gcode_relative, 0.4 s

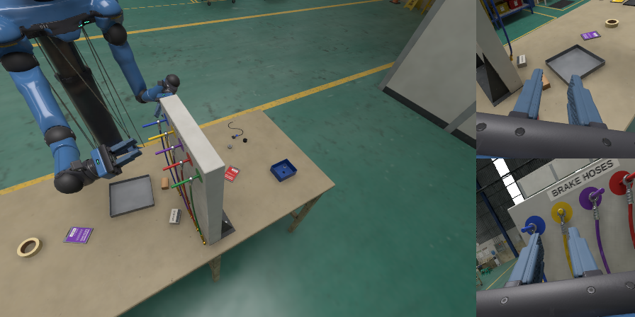R 785 -202 486, 43 84 32, 89 -35 -28, 34. L 492 100 270, 43 -85 -30, -89 -34 -32, 34. Base. Camera 1290 -397 1022, -32 54 -78, 80 60 8

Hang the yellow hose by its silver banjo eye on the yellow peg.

T1 G91 G1 X-63.2 Y-53.0 Z-15.1 A0.0 B0.1 C0.2 S33.8
